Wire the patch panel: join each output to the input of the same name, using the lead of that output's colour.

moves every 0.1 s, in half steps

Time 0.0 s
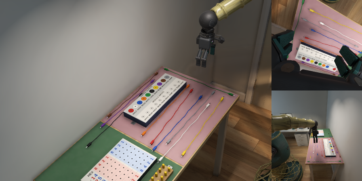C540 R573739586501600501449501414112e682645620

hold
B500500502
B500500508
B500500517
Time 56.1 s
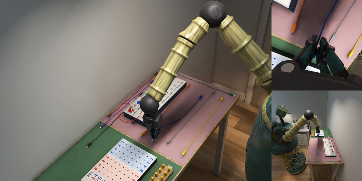C540 R501792515510597521589500454010e572662560

R481452556552474475500
R482460560558474477500
R482462555558474478500
R483464553558472483500e470490388
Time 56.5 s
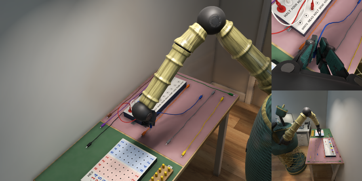C540 R497783527517579559596500472010e566657539

R483466553559472485500e472496391
R485470552559474489500e475500388
R488472548560474491500e475510412
R493474546561472493500e470526466
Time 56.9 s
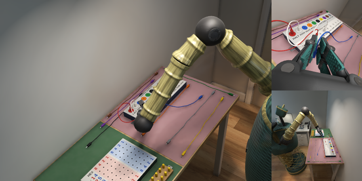C540 R494776538507545589600500491010e561657518

R494482547558474496500e467534487
R496496546555476498500e462540494
R498508541549478501500e459546484
R498522541538482501500e460544477
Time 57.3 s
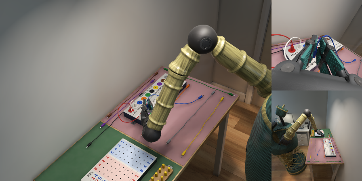C540 R493775546493514599600500507010e554665517

R499536543525488501500e464544480
R498538541513494500500e472538498
R496536538e479532512
R497526530
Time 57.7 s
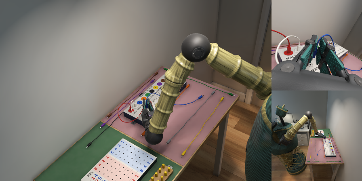C540 R492783556488501599599500512010e548673515

R501516520
R502508508
hold
hold
hold
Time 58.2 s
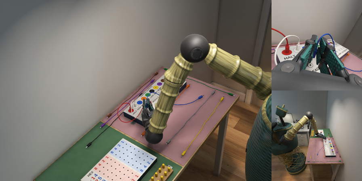C540 R492785557488502599599500512010e547675517

R500512500
R501522502
R499526503
R500520500e489518505
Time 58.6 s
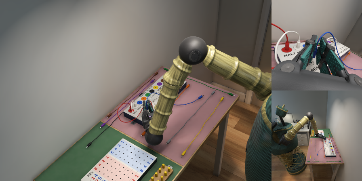C540 R492789558488501599599500512010e545678516

R502520499e489518505
R500524500e488520503
R499524498501498502500e489520501
R499522498
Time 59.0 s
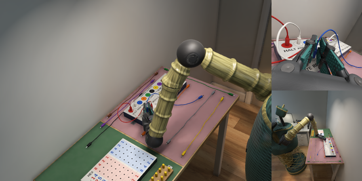C540 R492793558488500599599500512010e543681517

R500518500
hold
hold
R498504501
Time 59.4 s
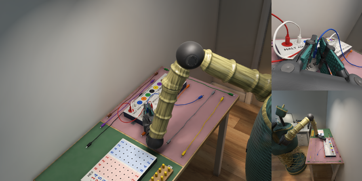C540 R492794557487500599599500513010e542683516

R500500500497500499512
hold
R500498500
hold
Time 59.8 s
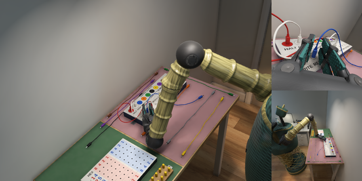C540 R492794557487501599599500513022e542682516

R499498498
R500496491
R502488481497502499500
R505468469493506499500
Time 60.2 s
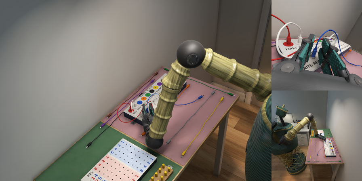C540 R492793556488502599599500512022e543681516

R508450461487512500514e529454510
R513436472478522500500e544440536
R518430491469530500500e556434562
R525430515460538504500e568436589
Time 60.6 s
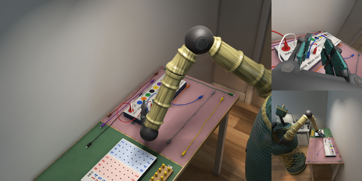C540 R496778550505521598600500494036e552669522

R533434531454542507500e574442611
R541440543453546509500e581452621
R549448545453546514500e586464623
R558466545453548518500e591474625
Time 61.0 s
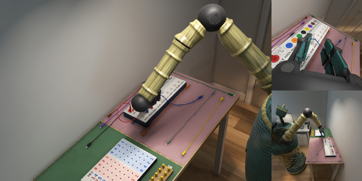C540 R505767559531554578593501463036e568658547

R566482548455548522500e598484628
R574502547458548527500e606494631
R582518545459550531500e616504633
R585526539462554532500e622510623
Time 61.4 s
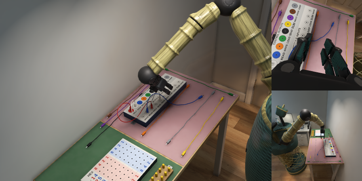C540 R521768569539581544573501432036e590656574

R585530532469560533500e624516609
R584530522478570528500e618516587
R582526514485578523500e607510566
R576524505492586520500e596504547
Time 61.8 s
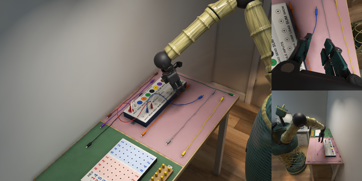C540 R539774573535593511529500404036e615659594

R571522499496592515500e589498532
R563522496500594513500e585494519
R556522495502594513500e584488508
R548522494504596513500e575480495
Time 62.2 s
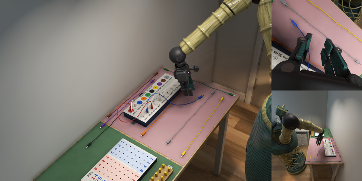C540 R552780573524596489460500408036e634657599

R542522495508596512500e564470480
R535522499510596511500e546460462
R529522504511598508500e527448445
R521522512513600505500e500440427
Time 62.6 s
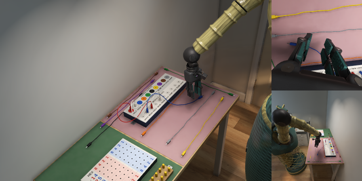C540 R559785573506599485409500459036e644649591

R517524516515600504500e472436411
R514524524516598501500e448436401
R514522533517598498500e425444396
R515524544515600495500
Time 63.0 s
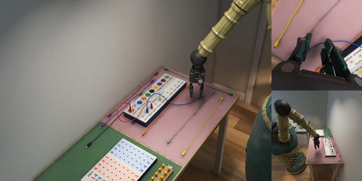C540 R562789578499600495402500522036e635636571

R515526548514598493500
R515532548512584492500
R514540542507566492500e414512470
R509546529505542496500e431522496
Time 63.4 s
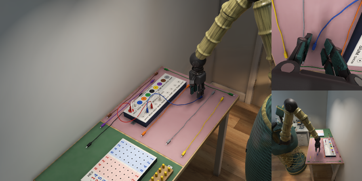C540 R566798589504600503437500578036e615634558

R506548517504522498500e444524505
R504538505e460520508
R502524499e475514508
R499510498e488506503
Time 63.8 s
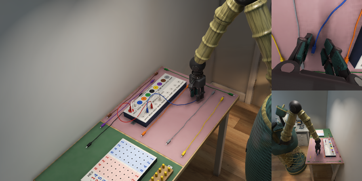C540 R566805590504600504442500581036e606638559

R499504498e496504502
hold
hold
hold
hold
